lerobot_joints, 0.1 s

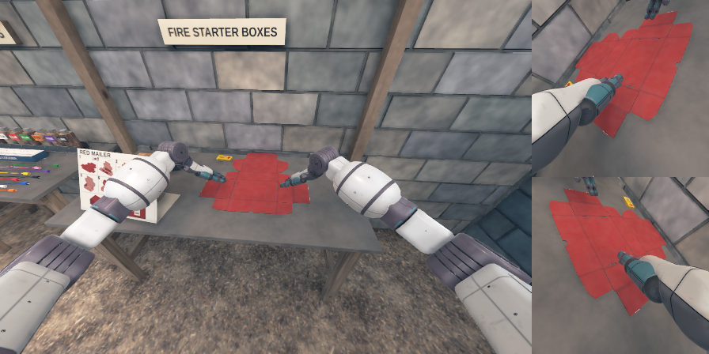R joints 78 30 -57 83 56 -73 7, 815 -97 855, -18 -12 -98, 80 56 -22, 34, tips 73 128 92, 37 174 124, 6 190 126. L joints 68 42 -35 76 61 -77 -19, 815 373 857, -18 12 -98, -81 55 22, 35, tips 73 -128 92, 37 -177 120, 6 -190 125. Torso joints 479. Base. Camera 204 8 1454, 78 7 -62, 10 -100 0
{"right_j1.pos": 78.3, "right_j2.pos": 29.8, "right_j3.pos": -57.3, "right_j4.pos": 82.5, "right_j5.pos": 55.9, "right_j6.pos": -73.5, "right_j7.pos": 7.1, "right_grip.pos": 28, "right_thumb_x.pos": 72.8, "right_thumb_y.pos": 127.7, "right_thumb_z.pos": 91.8, "right_index_x.pos": 37.1, "right_index_y.pos": 174.0, "right_index_z.pos": 123.8, "right_middle_x.pos": 6.4, "right_middle_y.pos": 189.8, "right_middle_z.pos": 125.8, "left_j1.pos": 67.7, "left_j2.pos": 41.7, "left_j3.pos": -34.5, "left_j4.pos": 76.5, "left_j5.pos": 61.5, "left_j6.pos": -77.0, "left_j7.pos": -19.2, "left_grip.pos": 30, "left_thumb_x.pos": 72.6, "left_thumb_y.pos": -127.9, "left_thumb_z.pos": 91.9, "left_index_x.pos": 37.5, "left_index_y.pos": -177.4, "left_index_z.pos": 119.6, "left_middle_x.pos": 6.3, "left_middle_y.pos": -190.0, "left_middle_z.pos": 125.3, "t1.pos": 479.1, "forward.pos": 0.0, "left.pos": 0.0, "turn_left.pos": 0.0}

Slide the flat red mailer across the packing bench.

{"right_j1.pos": 77.5, "right_j2.pos": 29.7, "right_j3.pos": -57.4, "right_j4.pos": 81.9, "right_j5.pos": 55.4, "right_j6.pos": -72.3, "right_j7.pos": 6.4, "right_grip.pos": 29, "right_thumb_x.pos": 72.5, "right_thumb_y.pos": 127.8, "right_thumb_z.pos": 91.9, "right_index_x.pos": 38.0, "right_index_y.pos": 177.6, "right_index_z.pos": 119.4, "right_middle_x.pos": 6.3, "right_middle_y.pos": 189.2, "right_middle_z.pos": 125.4, "left_j1.pos": 66.9, "left_j2.pos": 41.5, "left_j3.pos": -34.4, "left_j4.pos": 76.1, "left_j5.pos": 61.3, "left_j6.pos": -75.6, "left_j7.pos": -20.1, "left_grip.pos": 29, "left_thumb_x.pos": 72.4, "left_thumb_y.pos": -128.0, "left_thumb_z.pos": 91.8, "left_index_x.pos": 37.4, "left_index_y.pos": -176.9, "left_index_z.pos": 119.9, "left_middle_x.pos": 6.4, "left_middle_y.pos": -190.0, "left_middle_z.pos": 125.3, "t1.pos": 479.2, "forward.pos": 0.0, "left.pos": 0.0, "turn_left.pos": 0.0}
